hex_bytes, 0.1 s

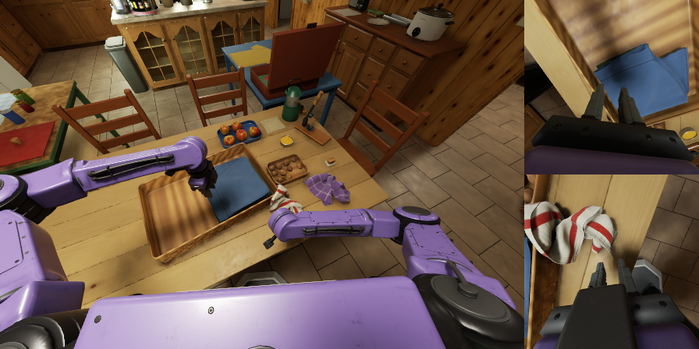R 111 687 227, 23 93 30, 79 0 -62, 25. L -195 567 318, 0 100 -1, 11 1 99, 28. Base. Camera 783, 0 82 57, 100 0 0

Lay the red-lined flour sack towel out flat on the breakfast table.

7FE80080F7F48077FEBC7800800800800800800B47800800800
